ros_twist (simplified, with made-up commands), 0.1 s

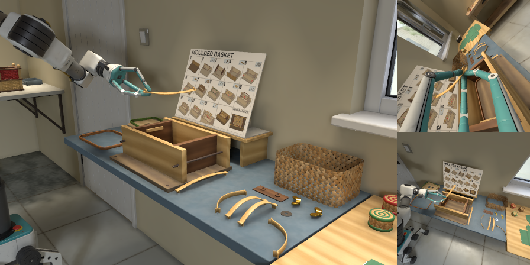R 399 -668 269, 17 -94 -30, -15 28 -95, 0, tips 0 -9 199, 4 3 199, -4 4 199. Base. Camera -357 -1635 483, 69 66 -28, 69 -72 0

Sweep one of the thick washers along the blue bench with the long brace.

twist: {linear: {x: 0.096, y: -0.091, z: 0.046}, angular: {x: 0.02, y: 1.01, z: 0.00}}
gripper: {position: 0.006}
thumb: {thumb_x: 0.000, thumb_y: 0.000, thumb_z: 0.000}
index: {index_x: 0.000, index_y: 0.000, index_z: 0.000}
middle: {middle_x: 0.000, middle_y: 0.000, middle_z: 0.000}
cmd_vel: {linear: {x: 0.000, y: 0.000}, angular: {z: 0.00}}
